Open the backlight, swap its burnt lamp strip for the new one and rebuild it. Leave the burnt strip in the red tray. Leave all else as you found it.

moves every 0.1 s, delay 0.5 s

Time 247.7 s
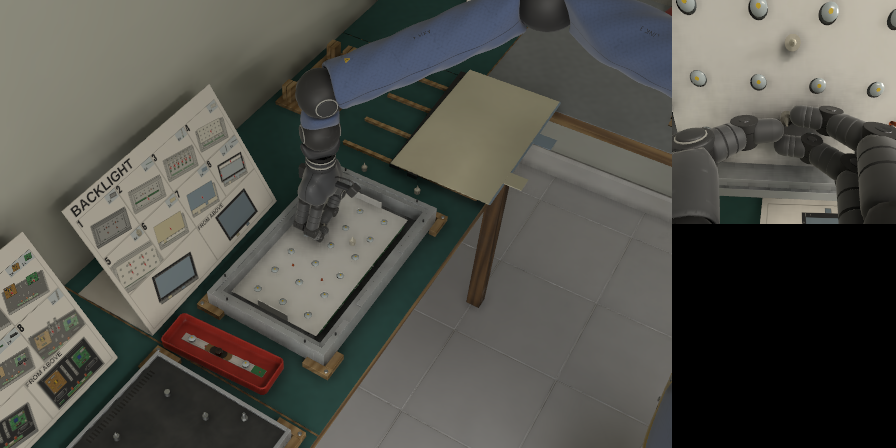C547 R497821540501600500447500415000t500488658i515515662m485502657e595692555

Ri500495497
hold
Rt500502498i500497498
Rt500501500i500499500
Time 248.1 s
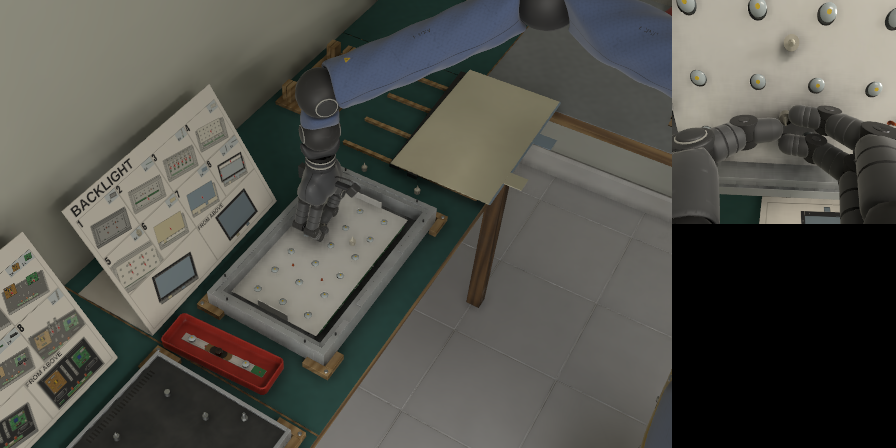C547 R496820540501600500447500415000t500487659i515514662m485506659e596692555

Rt500499500i500501500
Rt500497500i500502500m500502500
Rt500496500i500504500m500504500
Rt500491499i500509499m500512500
Ri500507498m500512500
Ri500504498m500509501
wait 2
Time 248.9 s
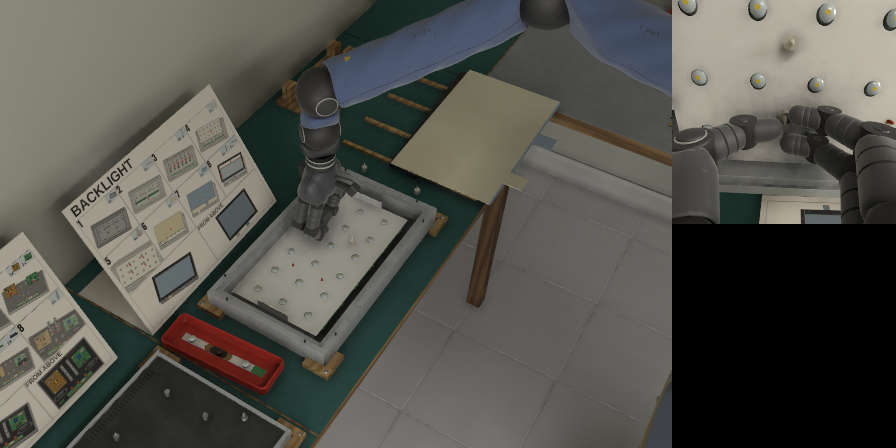C547 R496820540500600500447500415002t500486660i515514662m485507659e596692555

R501497499m500501500
R502488499500499500500
R504478501500497500500e501486503
R513473507500489500500
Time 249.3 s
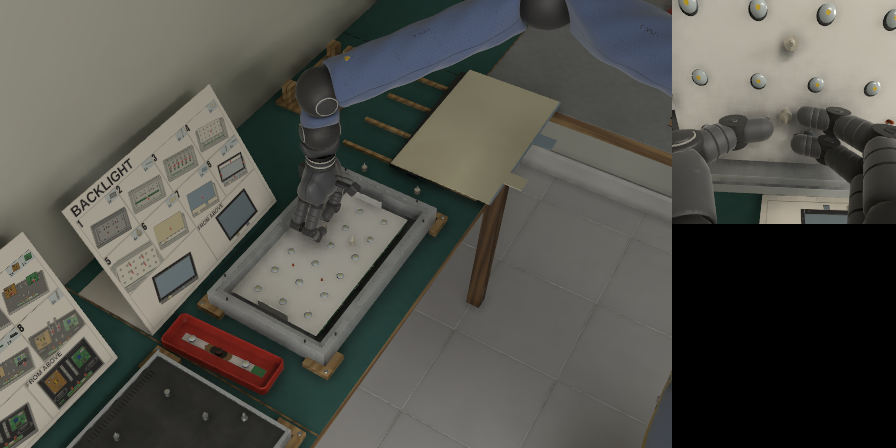C547 R496820540500600500447500415020t500478659i515521661m485519660e596692555

R524474513500480500500
R532482518500473500500
R535493519500470499500
R536499520500469499500
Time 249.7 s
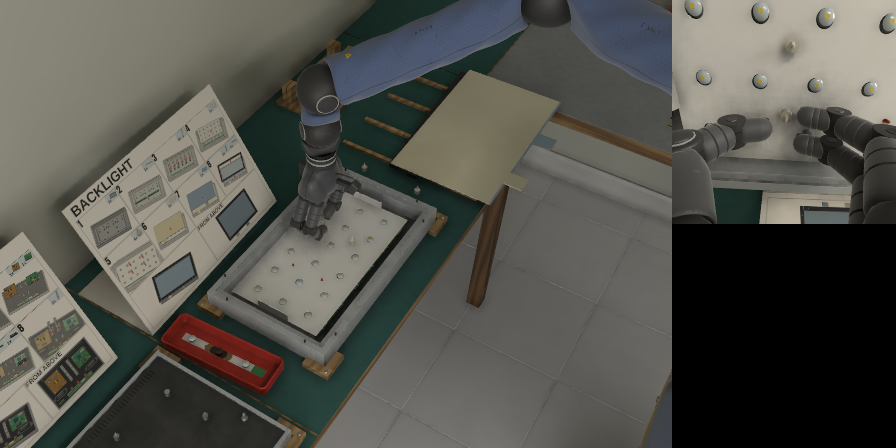C547 R497817540500600500448500415021t500477659i515521660m485521660e596691555

R536499520500468499500
R537498520500469500500e527488513
R537498519500469500500
R536497519500469500500
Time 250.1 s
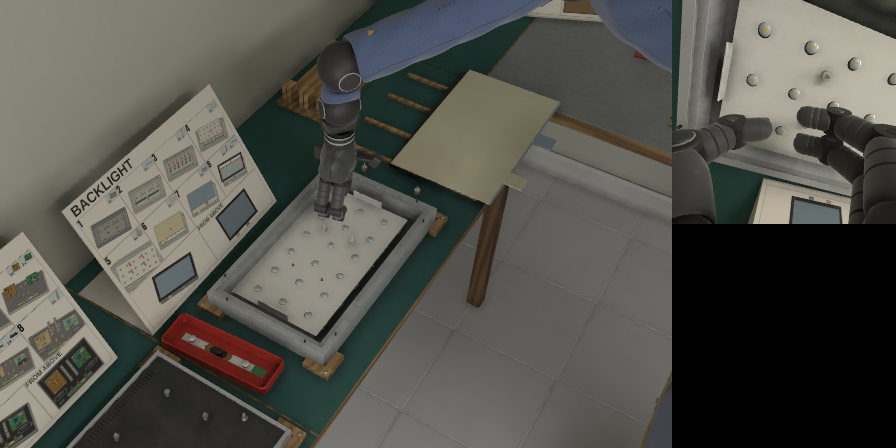C547 R507809546500600501476501403021t500477659i515521660m485521660e605681561

R537499520500468499500
R537498521500468499500
R536499519500469500500
R534502518500471500500e532504511
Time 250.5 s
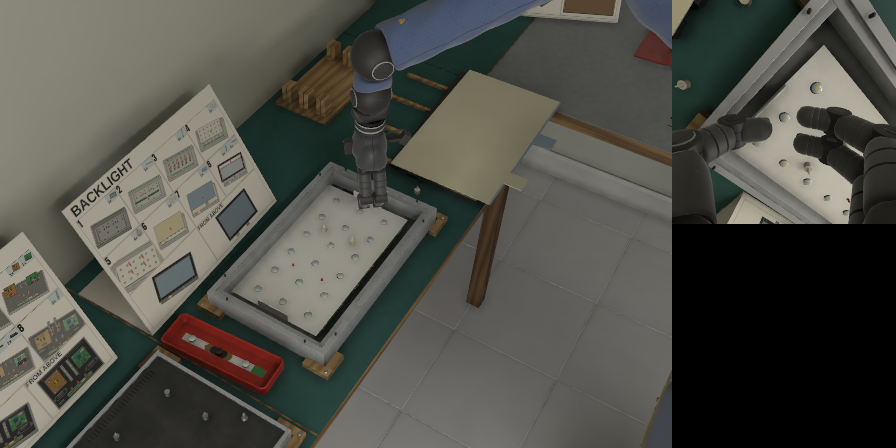C547 R522809555500600501521501402021t500477659i515521660m485521660e618676568

R530505516500475499500e526510509
R521513510500482499500
R511518505500490500500
R504514501
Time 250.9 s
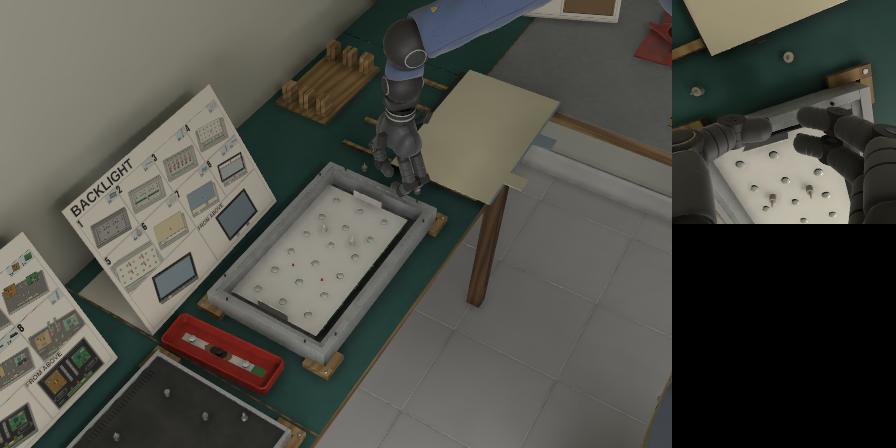C547 R537809564500600501562500422021t500477659i515521660m485521660e631671573

hold
hold
hold
hold
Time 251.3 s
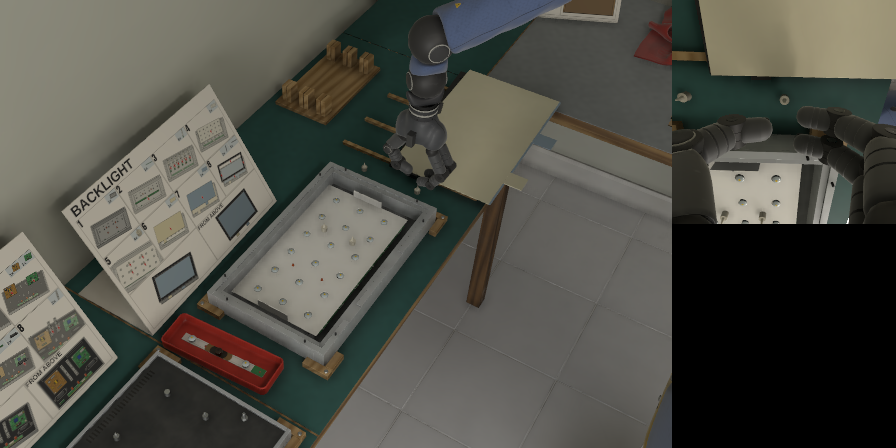C547 R548813569500600500584500446021t500477659i515521660m485521660e642673576

hold
R500504499
R500510499
R500515500
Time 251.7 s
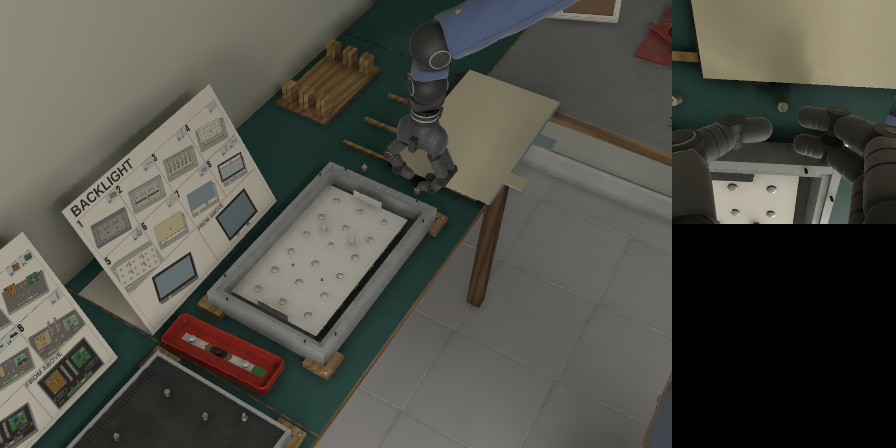C547 R548816570500600500585500447021t500477659i515521660m485521660e643675577

R500516500
R500514499
R500509498
R500504498
